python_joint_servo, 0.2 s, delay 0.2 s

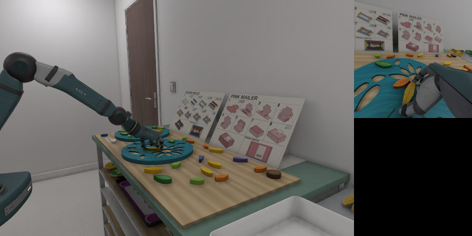R joints -17 22 107 4 46, 646 211 45, 16 50 -85, 95 -31 0, 43, tips 14 6 124, 15 83 125, 6 44 66. Torso joints 482. Base. Camera 548 -818 362, 20 96 -17, 98 -21 -3
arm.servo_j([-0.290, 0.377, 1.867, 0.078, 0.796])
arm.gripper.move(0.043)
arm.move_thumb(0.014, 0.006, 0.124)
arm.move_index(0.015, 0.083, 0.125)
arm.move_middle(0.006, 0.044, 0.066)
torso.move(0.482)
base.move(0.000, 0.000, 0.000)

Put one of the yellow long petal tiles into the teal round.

arm.servo_j([-0.290, 0.371, 1.865, 0.085, 0.796])
arm.gripper.move(0.051)
arm.move_thumb(0.014, 0.000, 0.124)
arm.move_index(0.015, 0.088, 0.126)
arm.move_middle(0.006, 0.044, 0.067)
